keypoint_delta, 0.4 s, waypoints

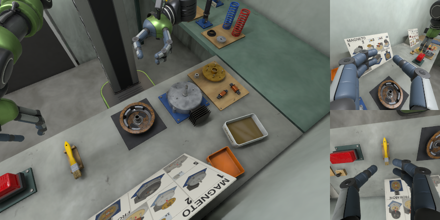R -367 424 163, 0 100 0, 84 0 54, 33, tips 0 -26 146, 12 25 147, -12 25 147. L -39 330 364, -19 14 -97, -98 0 20, 34, tips 0 26 146, 12 -25 146, -12 -25 146. Base. Camera 665, 1 87 49, 100 -1 0

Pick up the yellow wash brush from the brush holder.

R500605500496501497503501502t500500500i500500500m500500500 L500605500495500501504500499t500499500i500500500m500500500 B500500500
